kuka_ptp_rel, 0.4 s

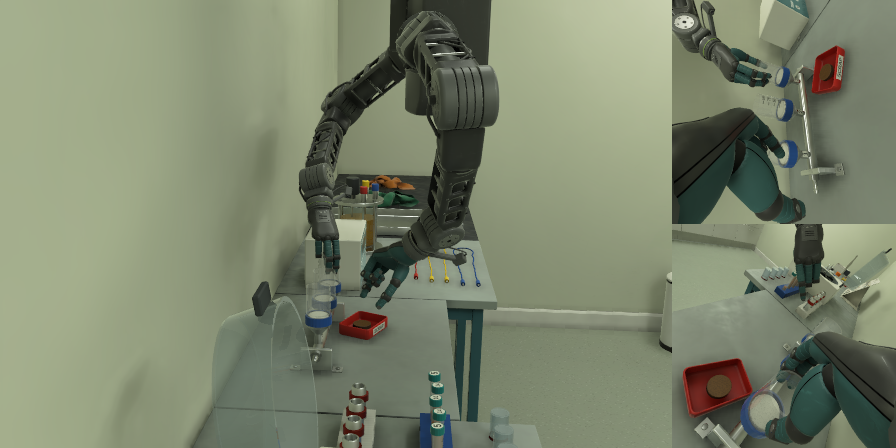R joints 53 31 -107 105 66 -34 -30, 260 21 160, -1 -1 -100, -26 97 -1, 46, tips 13 16 124, 24 76 125, 6 76 125, -10 40 60. L joints -49 77 -45 126 -77 -44 67, 138 291 176, 49 29 -82, -50 86 0, 37, tips 15 -11 125, 15 -82 126, 6 -44 74, -10 -40 66. Torso joints 620. Base. Camera 61 1831 718, 10 -97 -24, -99 -10 1

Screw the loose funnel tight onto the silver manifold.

R: PTP_REL {A1 -24.09, A2 3.93, A3 18.21, A4 7.63, A5 -45.55, A6 -11.86, A7 47.58}
R: GRIP(30.8)
R: SET_ring({ring_x 0.0, ring_y 0.8, ring_z -1.6})
L: PTP_REL {A1 -0.04, A2 0.07, A3 -0.01, A4 0.00, A5 -0.04, A6 -0.05, A7 0.07}
